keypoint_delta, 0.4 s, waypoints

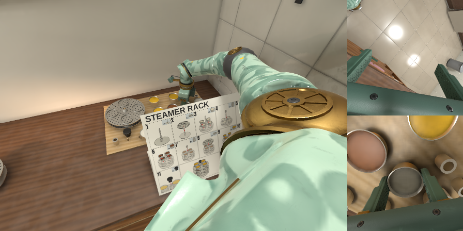R 61 576 637, 1 100 0, 30 0 96, 54. L -373 283 -64, -13 86 -50, -56 -48 -68, 110. Base. Head -53 46. Camera 611, 0 72 70, 100 0 0

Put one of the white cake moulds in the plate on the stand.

R499488499501499506498499494 L500500500
